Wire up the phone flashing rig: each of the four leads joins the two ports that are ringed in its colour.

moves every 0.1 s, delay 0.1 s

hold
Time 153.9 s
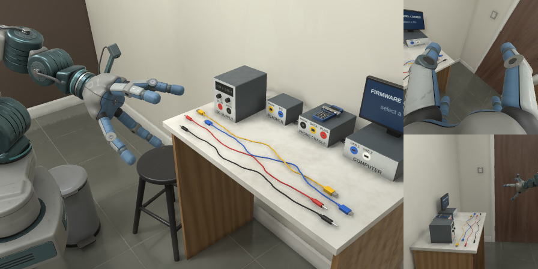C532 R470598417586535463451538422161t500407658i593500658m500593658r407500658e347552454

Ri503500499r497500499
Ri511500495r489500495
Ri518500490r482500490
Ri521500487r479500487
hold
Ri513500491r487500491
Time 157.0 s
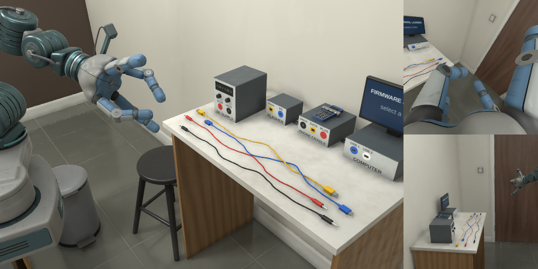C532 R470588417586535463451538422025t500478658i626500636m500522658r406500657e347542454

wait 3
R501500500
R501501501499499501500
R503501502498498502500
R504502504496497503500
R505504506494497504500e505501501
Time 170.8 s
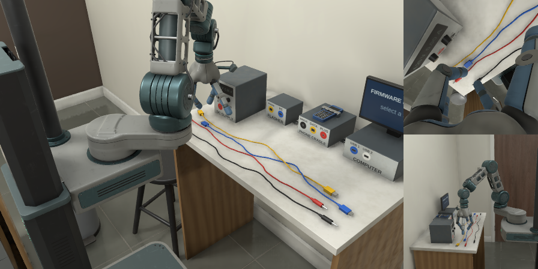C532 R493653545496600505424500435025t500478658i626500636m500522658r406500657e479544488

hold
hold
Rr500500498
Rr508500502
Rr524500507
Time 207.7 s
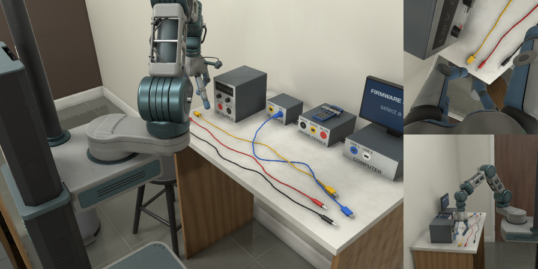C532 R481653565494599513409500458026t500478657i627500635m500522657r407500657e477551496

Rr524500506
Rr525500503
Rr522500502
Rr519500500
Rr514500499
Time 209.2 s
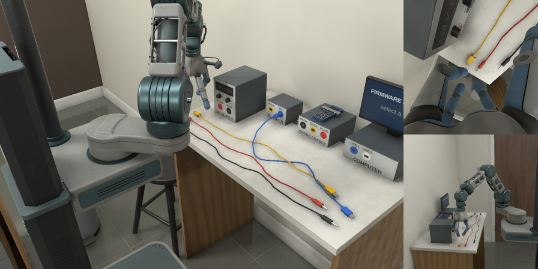C532 R481653565494599513409500458026t500478657i627500635m500522657r467500658e477551496

R505518498500498500500
R510535497500497500500
R510540497e506518513
R507534498500499500500
R503526498
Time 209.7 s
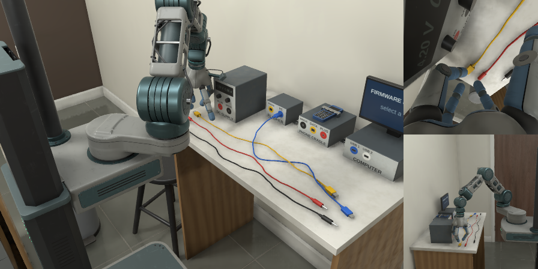C532 R485668564494599512411500455026t500478657i627500635m500522657r467500658e480558501

R501520500
R500513501
R500507500
hold
R500501500r501500499
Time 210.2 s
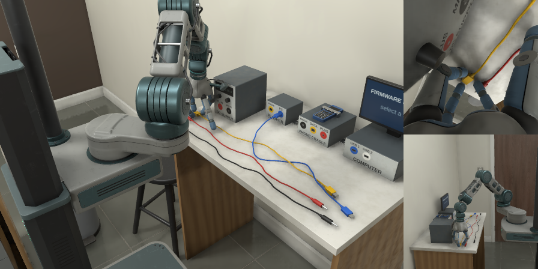C532 R485674565494599512411500455026t500478657i627500635m500522657r467500658e480561504

hold
Rr502500499
hold
Rt500502500m500498500
Rt500509500m500492500r501500500
hold
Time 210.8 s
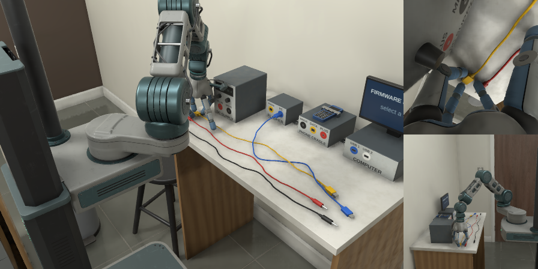C532 R485674565494599512411500455024t500479657i627500635m500521657r468500657e480561504

Rr500500501
Rt500504500m500495500
Rt500506499m500492499r499500502
Rt500508497m500489497r498500501
Rt500509496m500487496r497500501
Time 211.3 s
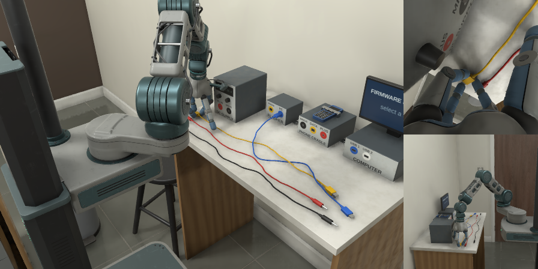C532 R485674565494599512411500455013t500485659i627500635m500516659r468500658e480561504

Rt500510494m500485493r497500500
Rt500511492m500484491r498500499
hold
hold
hold
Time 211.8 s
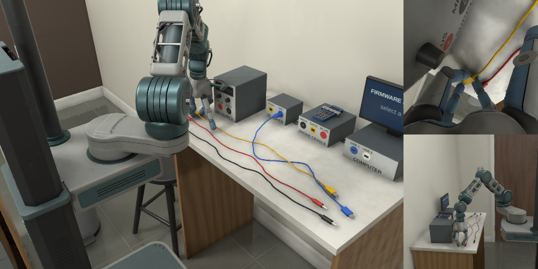C532 R485674564494599512411500455012t500486657i627500635m500516659r465500658e480561504

hold
R500496500501501499500t500504498i497500503m500486493r459500504
R500490500502504499500t500518489i494500505m500466477r416500485
R500481498503508498500t500530477i493500507m500451456r427500488
R501474496503511496500t500535473i494500506m500448449r461500489
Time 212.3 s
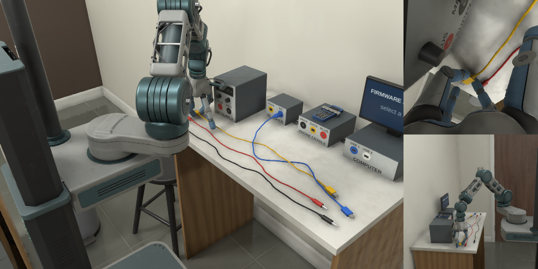C532 R485671564495599514409502458011t500485656i623500639m500515658r414500659e479558501

R504473488504514495500i493500505r496500498
R508477479505516495500t500533475i493500505r504500502
R513485468506517495500i493500505r505500503
R516493461505518494500i493500505r506500503
R518498458505518494500i493500505r506500503
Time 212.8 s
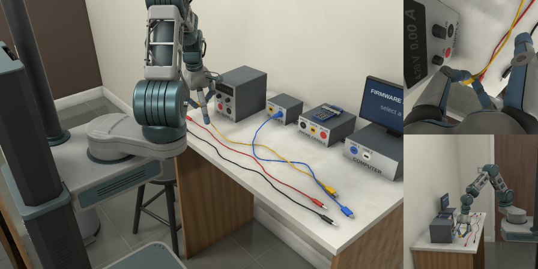C532 R490660554509597523402513486009t500487655i613500647m500515658r396500653e474549484

R519499457505517494500i493500505
R519499456505517495500i493500504r503500501e490494466
R518499457505517495500i493500504r502500501
R518499458505517494500
R519499462505518494500i495500503
